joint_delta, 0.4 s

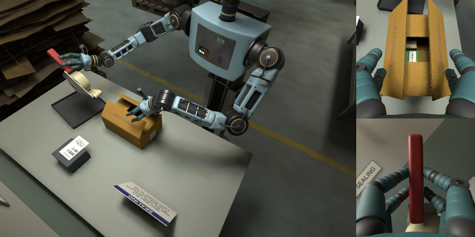R joints -3 56 -5 80 64 31 134, 590 -551 314, 94 -16 31, 14 -65 -74, 15, tips 19 -15 130, 19 16 130, -19 16 131, -19 -15 130. L joints 38 9 -50 95 53 -69 68, 463 -127 210, 14 -69 -71, -98 -21 1, 103, tips 19 60 131, 19 -59 131, -19 -60 131, -19 60 131. Torso joints 757. Base. Camera 779 401 914, -46 -40 -79, -70 72 4

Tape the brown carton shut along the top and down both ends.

R570452367281395663643486t500526487i500460471m500458469r500538474 L496490493488489513498500t500500500i500500500m500500500r500499501 B500500500
